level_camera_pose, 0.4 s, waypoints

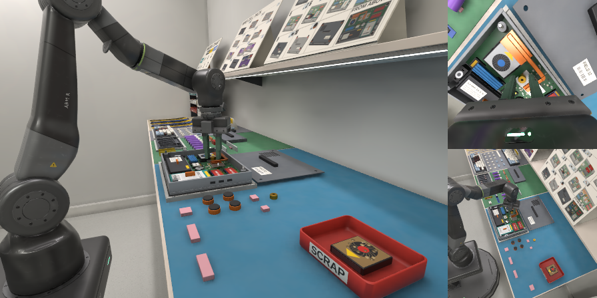R -41 208 751, 0 100 0, 95 0 -30, 27. Base. Camera 256, -1 24 97, 100 3 0
R490552438500600500595500470027 B500500500

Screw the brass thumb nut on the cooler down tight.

R490552438500600500579500562032
